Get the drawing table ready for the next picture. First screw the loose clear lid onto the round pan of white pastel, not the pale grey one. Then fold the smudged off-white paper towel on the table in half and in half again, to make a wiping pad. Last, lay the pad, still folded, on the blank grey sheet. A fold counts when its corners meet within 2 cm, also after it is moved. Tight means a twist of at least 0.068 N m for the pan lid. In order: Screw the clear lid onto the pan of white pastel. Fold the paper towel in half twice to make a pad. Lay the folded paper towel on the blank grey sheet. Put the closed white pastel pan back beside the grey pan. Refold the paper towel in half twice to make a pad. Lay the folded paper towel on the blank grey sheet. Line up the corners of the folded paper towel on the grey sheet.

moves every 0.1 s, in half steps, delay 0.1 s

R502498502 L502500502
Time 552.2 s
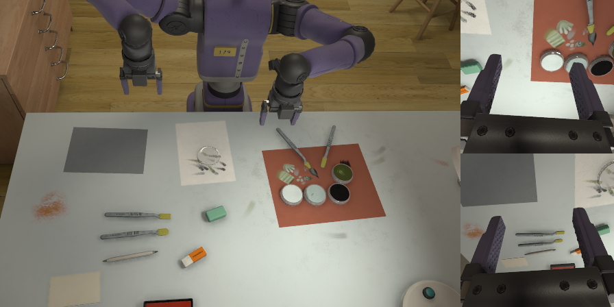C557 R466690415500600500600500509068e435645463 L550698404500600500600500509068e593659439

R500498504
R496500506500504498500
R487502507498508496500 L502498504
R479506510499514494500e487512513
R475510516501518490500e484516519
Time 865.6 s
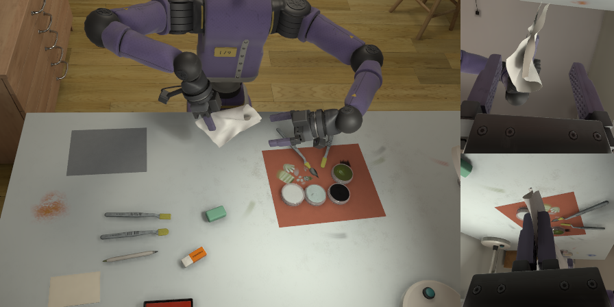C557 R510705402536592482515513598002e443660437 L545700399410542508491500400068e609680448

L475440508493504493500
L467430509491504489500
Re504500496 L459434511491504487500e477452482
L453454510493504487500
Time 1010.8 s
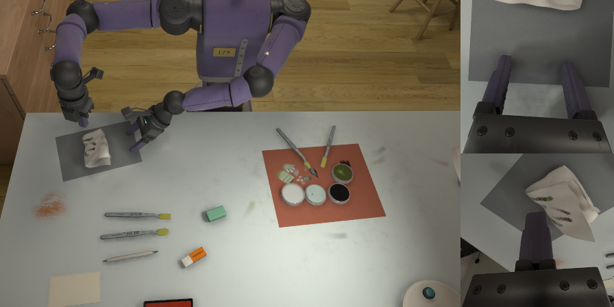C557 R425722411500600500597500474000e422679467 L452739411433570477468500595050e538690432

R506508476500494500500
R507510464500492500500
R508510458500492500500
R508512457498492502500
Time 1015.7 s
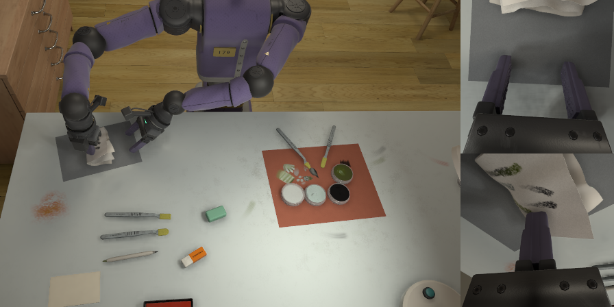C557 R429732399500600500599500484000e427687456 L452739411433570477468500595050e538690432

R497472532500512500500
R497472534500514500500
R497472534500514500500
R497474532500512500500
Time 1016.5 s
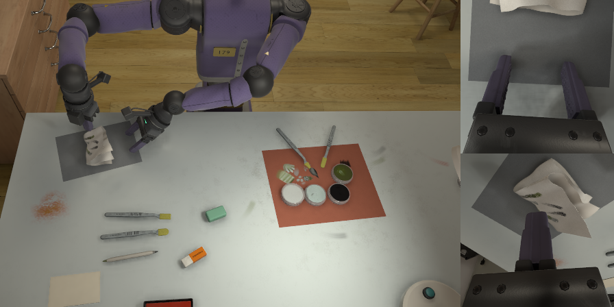C557 R428723410500600499595500468000e423680467 L452739411433570477468500595050e538690432

hold
hold
hold
R502498502500546500510 L504502502
R502498502500590500509 L506502503500502498500
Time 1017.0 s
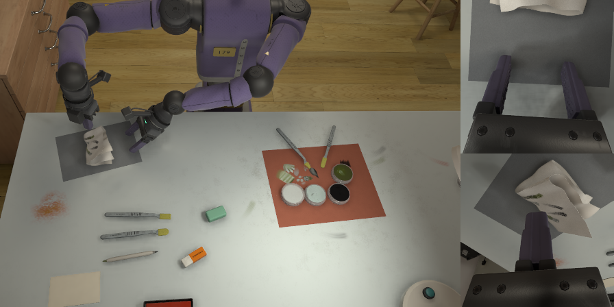C557 R428723411500600500589500454000e422680467 L452739411433570477468500595050e538690432

R502498502500602500500 L508502501500504498500
R502498502500604500509 L510502499500506500500
R504498502500604500500 L512502495500508500500
R504498502500604500508 L512502495500510500500
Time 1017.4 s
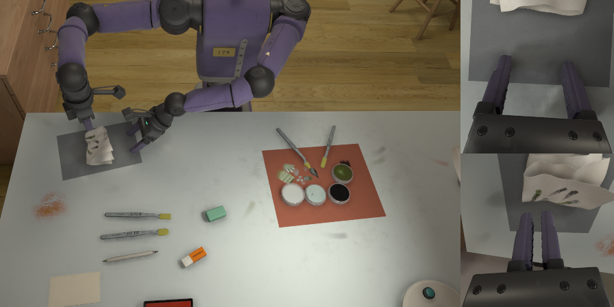C557 R428722410500600500529500404012e423680467 L454739410431570481473500596050e539690431

R502500502500602500500 L514502495500510498500
R502500502500602500504 L515502493500510498500
R502498502500604500500 L515502493500512498500
R502498504498604500504 L514502495500512498500
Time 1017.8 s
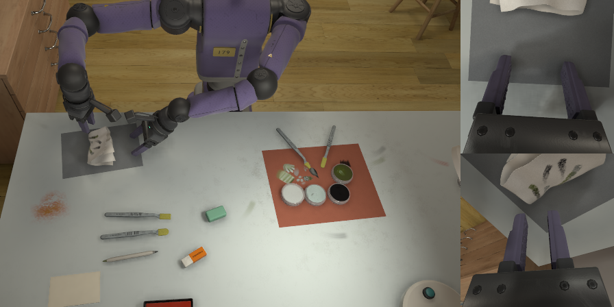C557 R428723410500600500452500412020e423680466 L456739408430571487481500598050e541691431

R502498504498604500500 L514502495500510500500
R502498502500604500504 L515502493500510500500
R502498502500604500500 L515502493500512498500
R502498502500604500504 L512502495500512498500
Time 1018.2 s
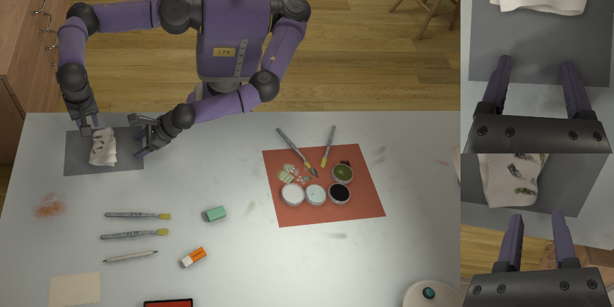C557 R428723410500600500404500473028e423680467 L458739406429571493490500599050e542693431

R502498502500602500500 L510502495500510500500
R502498502500602500504 L510502497500508500500
R502498504500604500500 L510502497500506500500
R502500504500604500504 L508502499500506498500
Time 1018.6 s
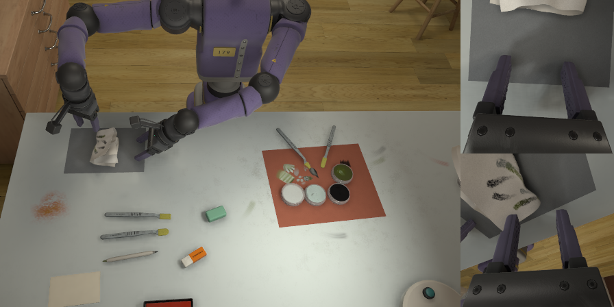C557 R428722410500600500414500550036e423680467 L459739405429570498497500600050e543695431

R502500502500604500500 L506502499
R502498502500604500504 L506502501500502498500
R502498502500602500500 L506502501500502500500
R502498502500596500500
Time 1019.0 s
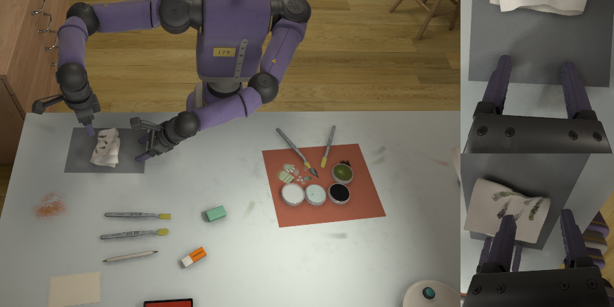C557 R428723410500600500476501597044e422680467 L460739404429570500499500600050e542696432

R502498502500560500500
hold
hold
R502498502500500500500
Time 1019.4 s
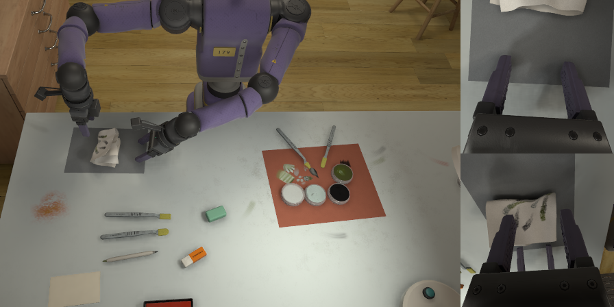C557 R428722410500600500502500600044e423680467 L460739404429570500500500600050e542696432

hold
R504502500
R506506495
R507510487
R508512483500502500500
R510516481
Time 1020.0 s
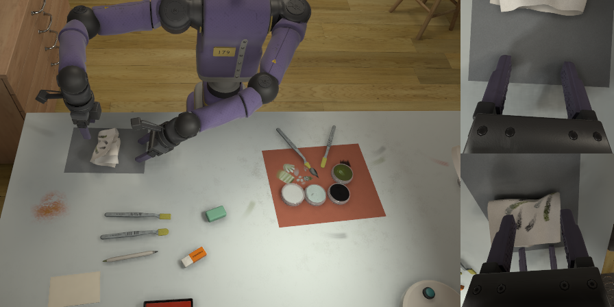C557 R429724408501600500502500600044e423683463 L460739404429570500500500600050e542696432

R510518481500502502500
R509518487
R506518495
R504516498 L504502504
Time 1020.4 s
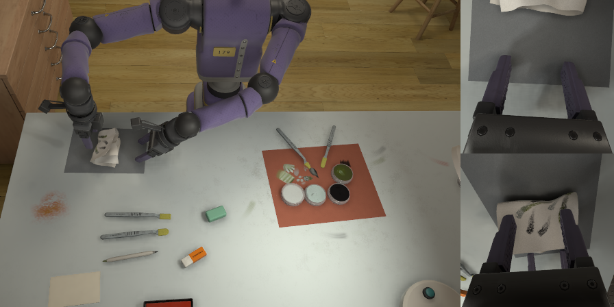C557 R430729404500600500504500600044e425686460 L460739404429570500500500600050e542696432

R506516503
R508516503
R508514503
R508512505
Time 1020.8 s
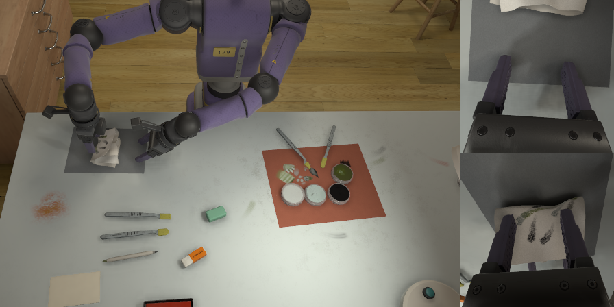C557 R431733404500600500504500600044e425687460 L460739404429570500499500600050e542696432

R508512505
R506510503
R504508502
R504506502
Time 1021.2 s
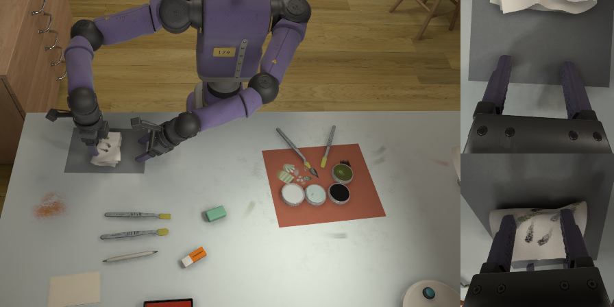C557 R432736404500600500504500600044e425687460 L460739404429570500499500600050e542696432

R502504502
hold
hold
hold
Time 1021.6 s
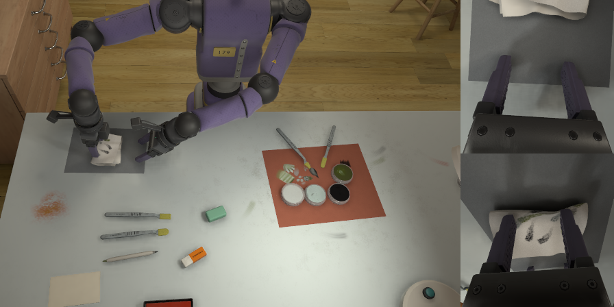C557 R432737404500600500504500600044e425688460 L460739404429570500500500600050e542696432

hold
R504500502
R506500504500498500500
R506500504500496500500
R506500504500494500500
R506502504500494500500
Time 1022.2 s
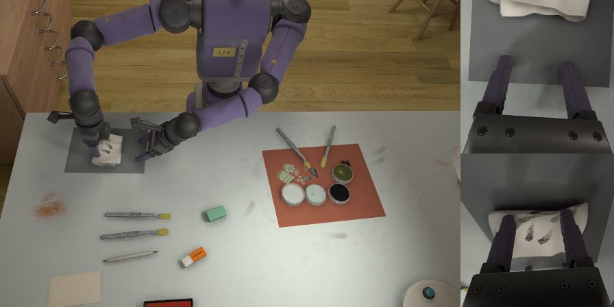C557 R433737404500600500501500600044e425688460 L460739404429570500500500600050e542696432

R506502504500494500500
R506502503
R506502503498496500500
R506502504498496500500
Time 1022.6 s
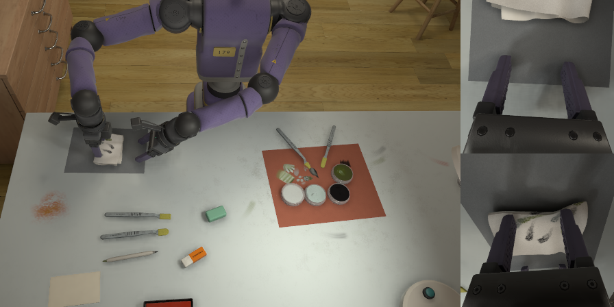C557 R434737404500600500497500600044e425688460 L460739404429570500500500600050e542696432

R504502504500496500500
hold
R504500502
hold
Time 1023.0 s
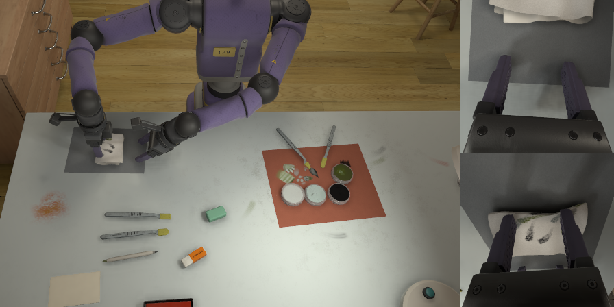C557 R434738405500600500495500600044e425688460 L460739404429570500500500600050e542696432

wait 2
R502498502
R502496502
R500492502
R498488502498502500500
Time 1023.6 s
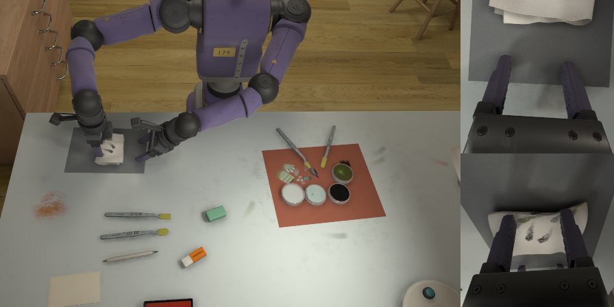C557 R434737405500600500495500600044e425687460 L460739404429570500500500600050e542696432

R498486502
R498482502500502500500
R494478503
R490476503
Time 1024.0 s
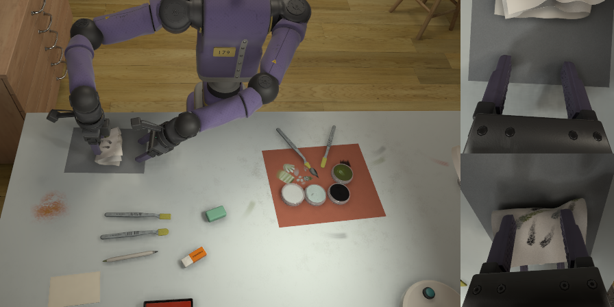C557 R433733404500600500497500600044e425686461 L460739404429570500500500600050e542696432

R486474503
R484472503
R484470503
R486472503
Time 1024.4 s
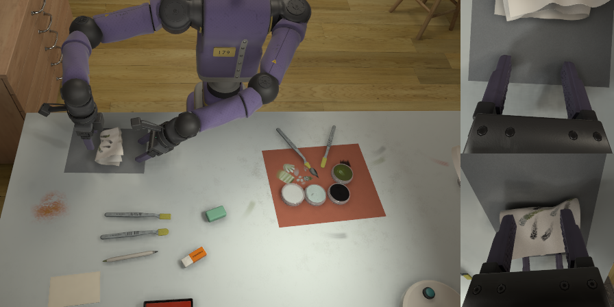C557 R429727404500600500497500600044e424685461 L460739404429570500499500600050e542696432

R490480503
R494488503
R498494504
hold
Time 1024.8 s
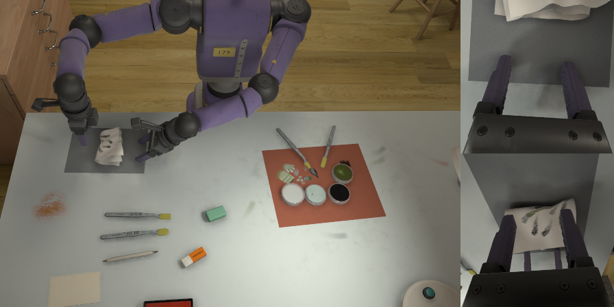C557 R427724405500600500497500600044e424684461 L460739404429570500499500600050e542696432

hold
L504498504500500500500
L502492504500500504500
L496488502499498510500
L490486501499496514500
